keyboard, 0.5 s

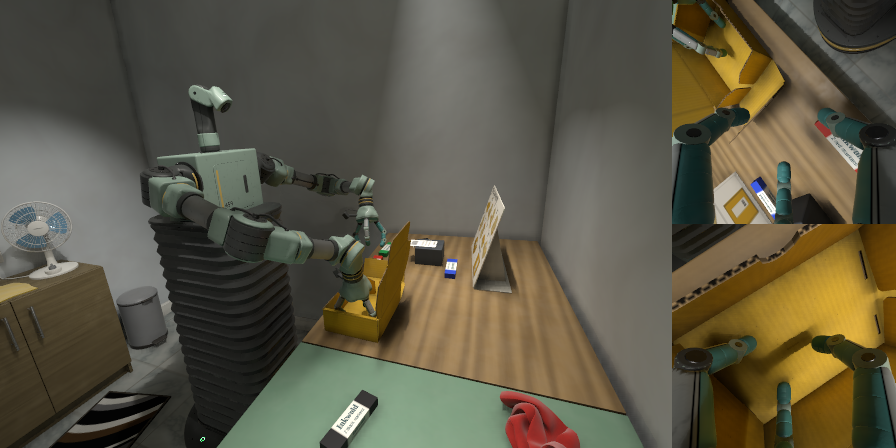R 36 538 843, 11 96 24, 99 -13 7, 70, tips 0 -43 145, 37 22 145, -37 21 145. L 100 423 1145, 0 88 -48, -76 31 57, 86, tips 0 51 146, 44 -26 146, -44 -25 147. Base. Camera 561, -2 28 96, 100 7 0

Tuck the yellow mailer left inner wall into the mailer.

R> z9 L> f44 w2 k3 q12 j6 x1
